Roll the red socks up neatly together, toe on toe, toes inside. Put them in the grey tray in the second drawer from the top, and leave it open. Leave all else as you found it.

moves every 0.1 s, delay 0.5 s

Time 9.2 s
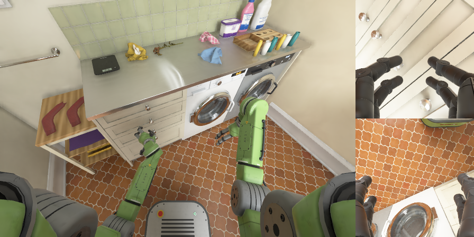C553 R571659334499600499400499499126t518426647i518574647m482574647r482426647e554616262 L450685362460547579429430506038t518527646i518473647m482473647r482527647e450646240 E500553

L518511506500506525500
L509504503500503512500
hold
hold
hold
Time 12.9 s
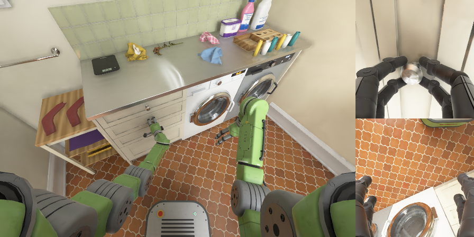C553 R571659334499600499400499499126t518426647i518574647m482574647r482426647e554616262 L451701395458528586488404525014t518511647i518481647m482483647r482512647e461639280 E500553

Lt500487493i500523490m500523490r500482489
Lt500485491i500524489m500524488r500480488
Lt500484491i500525487m500525487r500479487
Lt500484490i500526486m500526485r500478486
Lt499484491i500527486m500527485r500478486
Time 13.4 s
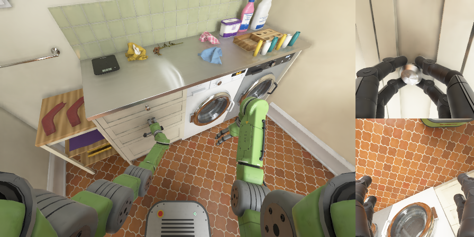C553 R571659334499600499400499499126t518426647i518574647m482574647r482426647e554616262 L451701396458528586488404525008t518507646i518483646m482485647r482504646e461639280 E500553

Lt499484491i500527486m500528485r500477485
hold
L503498494
L505498489
L509498481
L514498472
L518498463
L521498456
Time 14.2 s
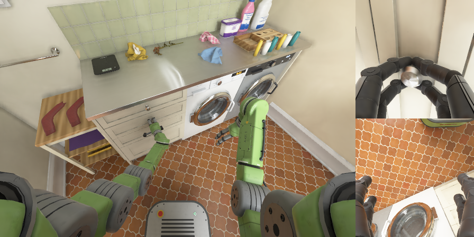C553 R571659333499600499400499499126t518426647i518574647m482574647r482426647e554616261 L451701396458528586487404525000t519502644i518489644m482489645r482500643e461639280 E500553

L522498454
L523498454t500484491i500526486m500528484r500477485
L522498454t500489495i500518491m500521490r500484491
L522498454t500488494i500520490m500523489r500482490
L522498454t499490494i500518491m500521490r500484491
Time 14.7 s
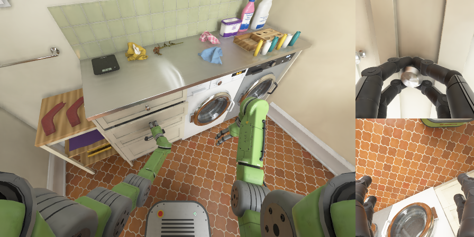C553 R571659333499600499400499499126t518426647i518574647m482574647r482426647e554616261 L456701385458528586487404525000t519502644i518490644m482489645r482500643e460644266 E500553

L522499454t499489494r500484491
L521499454i500518491
L521499454
L521499455
L521499455
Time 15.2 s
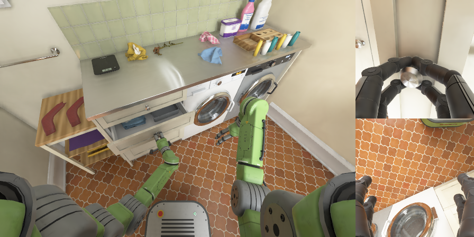C553 R571659334499600499400499499126t518426647i518574647m482574647r482426647e554616261 L468701362458528586487404525000t519501644i518489645m482489645r482500643e456647250 E500553

L521499455t500488494i500520490m500523489r500482490
L521499455t500489494i500518491m500521490r500484491
L519499457
L516499463t500487493i500521489m500524487r500481488
L512499471t499488494i500520491m500523489r500482490
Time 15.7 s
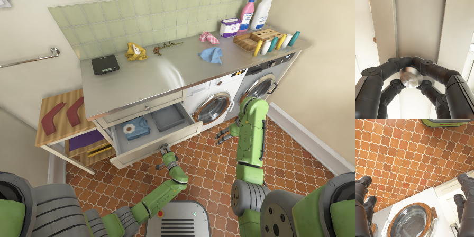C553 R571659334499600499400499499126t518426647i518574647m482574647r482426647e554616262 L479701340458528586488404525000t519501644i518489645m482489646r482500644e451647243 E500553

L508499479t499487492i500522488m500526486r500480487
L505499487t499485491i500525486m500528484r500477485
L501499494t500484490i500527485m500530483r500476484
hold
hold
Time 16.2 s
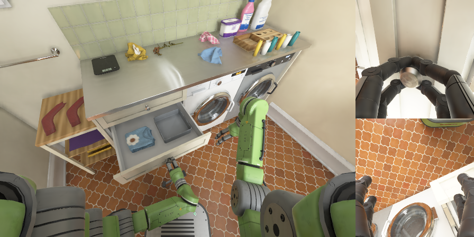C553 R570659334499600499400499499126t518426647i518574647m482574647r482426647e554616262 L489701319458528587488404525000t519501644i518490645m482489646r482499644e451647243 E500553

R495501497500497500500t500503500i500497500m500497500r500503500 L499499499t500491494i500520490m500523488r500486490
R490502497500495500500t500508500i500492500m500492500r500508500 Lt500501500i500505498m500507497r500500499
R484502502500493500500t500512500i500488500m500488500r500512500 L499499498t500509503i500494502m500496501r500511503
R480502509501493500500t500511500i500489500m500489500r500511500 Lt499515503i500488502m500490501r500516503
R479502513501493500500t500508500i500489500m500489500r500511500 Lt499521502i500481501m500482500r500520502
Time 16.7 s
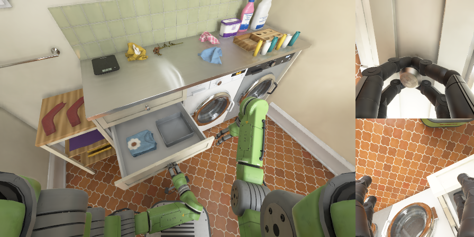C553 R571659334499600499400499499126t518426647i518574647m482574647r482426647e554616262 L491701315458528586488404525000t519500644i518490645m482489646r482499643e452647243 E500553

R479502514500493500500t500506500i500489500m500489500r500511500 Lt499525502i500479500m500480499r500520501
R479501515500493500500t500505500i500489500m500489500r500511500 Lt500524502i500490500m500484499r500518501
R479502514500493500500t500505500i500489500m500489500r500511500 L499500501t500520501i500499500m500497500r500514501
R480501514501493500500t500507500i500489500m500489500r500511500 Lt500509501i500503500r500506500
R480501514501493500500t500508500i500489500m500489500r500511500 L499500500t500499501i500505500r500499500
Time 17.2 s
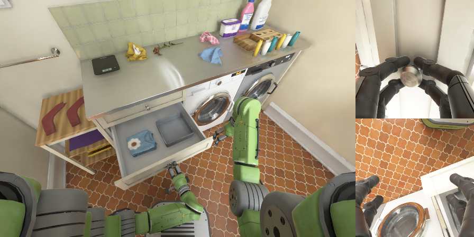C553 R563660337499600499401499488103t518440647i518559647m482559647r482441647e553617264 L491701314458528586488404525015t518510645i518479647m482480647r482512645e452647244 E500553

R480501515501493501500t500509500i500489500m500489500r500511500 L501500496t500498501i500505500m500504500r500496500
R479501514500493501500t500509500i500488500m500488500r500512500 L504500490t500497501m500504500
R479500514500494500500t500509500i500488500m500488500r500512500 L509497481t500496500i500502500m500504500
R479500514501493500500t500509500i500487500m500487500r500512500 L511494476499500500500t500498500i500503500r500497500
R480500513501493500500t500511500i500489500m500489500r500511500 L509488480494501497500t500494498i500509497m500508498r500491498
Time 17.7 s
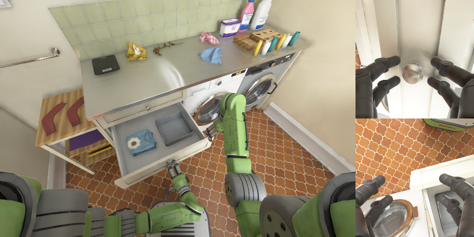C553 R553661344500600499403499476076t518450647i518542647m482542647r482458647e551617270 L491701314458527586488404524043t518531646i518471647m482470646r482529646e452647244 E500553

R480500513501493501500t500512500i500494500m500494500r500506500 L505482488487502494500t500496500i500504500m500503500r500496500
R479500514501493500500t500513500i500496500m500496500r500504500 L502477493484502493500t500496501m500503501
R479501514501493500500t500503499i500495499m500495499r500505499 L500476496483502493500t500502501i500498501m500498501r500502501
R479500514501493500500t500504498i500490497m500490497r500510497 L500476499483503493500t500497499i500505499m500505499r500494499e481497495
R479500513501494501500t500501500i500499500m500499500r500501500 L499475501484503493500t500498500i500500501m500502500r500500501e484498494
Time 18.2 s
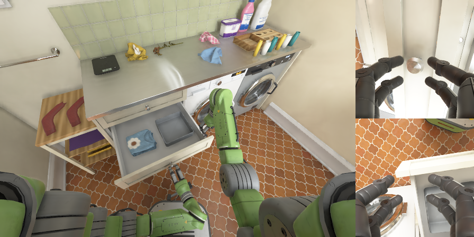C553 R542662352499600499407499464044t518465647i518525647m482525647r482475647e548616278 L495699305459531586487405528032t518526646i518478646m482475646r482523646e452647243 E500553

R479500513501493501500t500506499i500497499m500497499r500503499 L498475503484503493500t500496499i500503499m500504499r500497499e488497493
R480500513500493500500t500508499i500494498m500494498r500506498 L497475505484502493500t500494499i500507498m500508498r500493498e493495493
R479500513500493500500t500502501i500504501m500504501r500497501 L496477506484502493500t500501500i500498500m500499500r500502500e498495492
R479500513501493500500t500499501 L496478507484503493500t500502501m500497501e503496493
R479500513501493501500r500493502 L495478509484503493500e507497494
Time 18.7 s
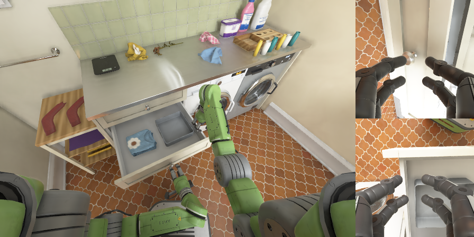C553 R532662359499600499412499453024t518476646i518516645m482516645r482484645e544614285 L496687303469560574477420555024t518521646i518482646m482480646r482519646e441644241 E500553

R480499512501493501500 L494478510484503493500m500498501e513497497
R479499512501494500500i500501500m500501500 L493480512484503493500e517497501
R479500512501493500500 L493482513484503493500e521497506
R479499512501493500500 L492483515484502493500
R480499512501493501500 L492485517483503493500
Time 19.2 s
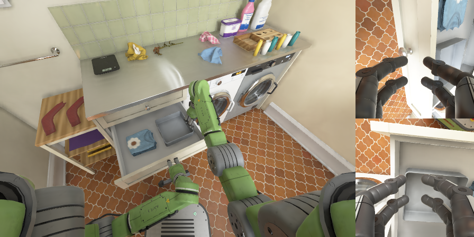C553 R520663367499600499419498441025t518479647i518520647m482520647r482480647e539612293 L495675307483584552471445579025t518521646i518480646m482479646r482520646e440643237 E500553

R479499512501493501500 L491488518483503493500
R478499512500493500500 L490490519484503493500
R478499512500494500500 L489493520484503493500
R480499511501494500500 L490495519485503493500
R487499506 L493496512490502495500
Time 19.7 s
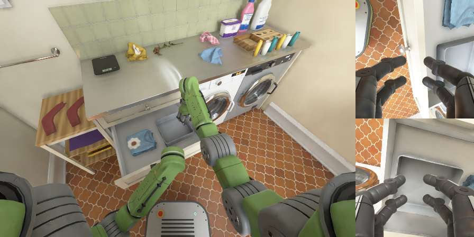C553 R509664373499600499427499432026t518479647i518521647m482521647r482479647e533608300 L491667314497597526471475592026t518521647i518479646m482479646r482521646e450641241 E500553

R495499501501498501500e497499502 Le501489507
hold
hold
R501499499
hold
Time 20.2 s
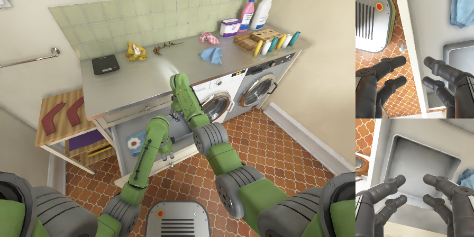C553 R500664378500600499433499426026t518479647i518521647m482521647r482479647e527602306 L487665321509600503473500596026t518521647i518479646m482479646r482521646e456633253 E500553

hold
L501500499
hold
L501499499
hold
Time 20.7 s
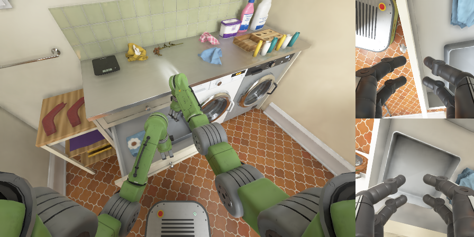C553 R500665379499600499434499425026t518479647i518521647m482521647r482479647e527604306 L486666322509600503474500596026t518521647i518479646m482479646r482521646e455632253 E500553

hold
hold
B499502502
B498508506
B495518512
B492528519
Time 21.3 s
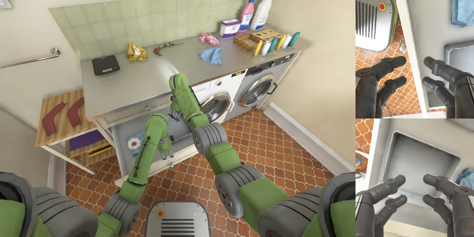C553 R500665378499600499434499425026t518479647i518521647m482521647r482479647e527604306 L487666322509600503474500596026t518521647i518479646m482479646r482521646e456632253 E500553

B489538526
B487546532
B485553537
B483558541
B481562545
B480565547
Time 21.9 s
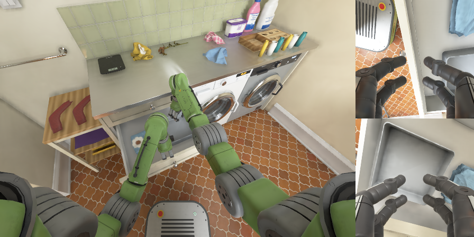C553 R499665378498600499434498425026t518479647i518521647m482521647r482479647e522604305 L486666321508600503473500596026t518521647i518479646m482479646r482521646e451632251 E500553

B480567548
B480567548
B480566547
B481563545
B483558541
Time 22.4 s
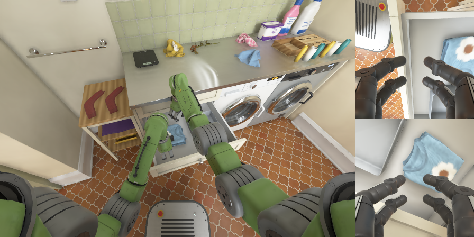C553 R500665378499600499434498425026t518479647i518521647m482521647r482479647e527604306 L487666321508600503474500596026t518521647i518479646m482479646r482521646e455632253 E500553

B484552537
B486546532
B489538527
B492529521
B495519514
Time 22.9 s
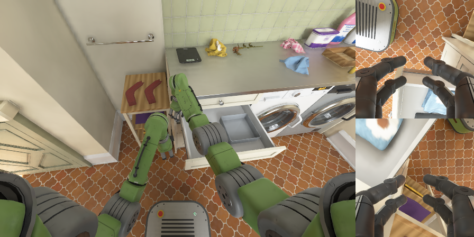C553 R501664378499600499434499425026t518479647i518521647m482521647r482479647e529604306 L487666322509600503474500596026t518521647i518479646m482479646r482521646e457632253 E500553

B498509506
B502502501
B507500500
B513501500
B520503500
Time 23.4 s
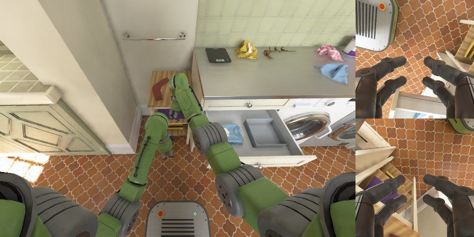C553 R501664379499600499434499425026t518479647i518521647m482521647r482479647e528604307 L488666322509600503474500596026t518521647i518479646m482479646r482521646e456632253 E500553

B526504500
B532505500
B537506500
B542506500
B546506500
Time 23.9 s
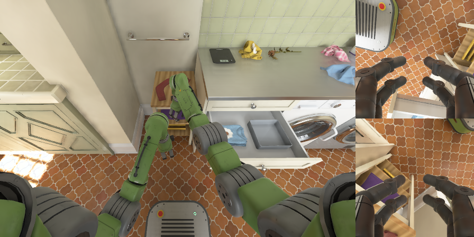C553 R500664379499600499434499425026t518479647i518521647m482521647r482479647e527604308 L486665322508600503473499596026t518521647i518479646m482479646r482521646e455632255 E500553

B550507500
B554508500
B557508500
B560508500
B562509500
